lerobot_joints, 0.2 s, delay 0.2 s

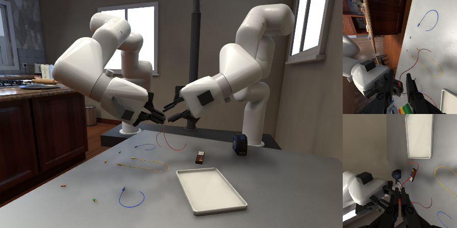R joints 26 35 -21 84 70 92 -27, 584 -14 978, -31 82 -48, 8 -48 -88, 4. L joints -33 4 57 128 87 39 147, 530 20 982, 26 -84 -48, -9 48 -87, 26. Camera 1123 150 1113, -95 -22 -22, -23 97 2
{"right_j1.pos": 26.5, "right_j2.pos": 35.0, "right_j3.pos": -21.5, "right_j4.pos": 84.5, "right_j5.pos": 70.3, "right_j6.pos": 91.7, "right_j7.pos": -26.8, "right_grip.pos": 5, "left_j1.pos": -33.5, "left_j2.pos": 4.5, "left_j3.pos": 56.8, "left_j4.pos": 128.0, "left_j5.pos": 87.4, "left_j6.pos": 39.3, "left_j7.pos": 147.1, "left_grip.pos": 29}

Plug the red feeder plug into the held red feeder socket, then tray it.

{"right_j1.pos": 29.2, "right_j2.pos": 35.1, "right_j3.pos": -22.1, "right_j4.pos": 82.6, "right_j5.pos": 68.8, "right_j6.pos": 87.1, "right_j7.pos": -22.5, "right_grip.pos": 0, "left_j1.pos": -37.9, "left_j2.pos": -14.5, "left_j3.pos": 47.9, "left_j4.pos": 136.6, "left_j5.pos": 88.0, "left_j6.pos": 59.6, "left_j7.pos": 149.6, "left_grip.pos": 29}
